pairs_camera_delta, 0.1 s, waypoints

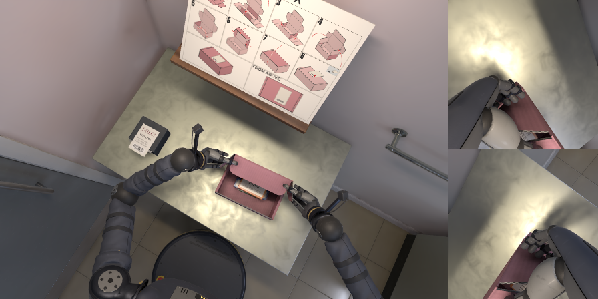R 238 134 1045, -66 -51 54, 54 18 83, 78, tips 14 -1 124, 21 91 126, 4 93 125, -12 90 121, -27 91 109. L 18 34 1067, 90 21 38, 33 23 -91, 79, tips 15 0 125, 21 -94 125, 4 -94 125, -11 -96 121, -28 -95 107. Base. Camera 1231, 0 -22 -98

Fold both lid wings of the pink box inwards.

R: position x=-6 y=+0 z=+2 rotation rx=+2.0 ry=-7.6 rz=+5.3 grip=-16 thumb thumb_x=+0 thumb_y=+6 thumb_z=+1 index index_x=+0 index_y=-2 index_z=+0 middle middle_x=+0 middle_y=-2 middle_z=+0 ring ring_x=-1 ring_y=-1 ring_z=+0 little little_x=+0 little_y=+0 little_z=+0 | L: position x=+5 y=+6 z=+0 rotation rx=-5.5 ry=+5.6 rz=-4.8 grip=-5 thumb thumb_x=+1 thumb_y=-5 thumb_z=+1 index index_x=+0 index_y=+1 index_z=+0 middle middle_x=+0 middle_y=+0 middle_z=+0 ring ring_x=-1 ring_y=+0 ring_z=+0 little little_x=+0 little_y=-1 little_z=+0 | base forward=+0 left=+0 turn_left=+0.1
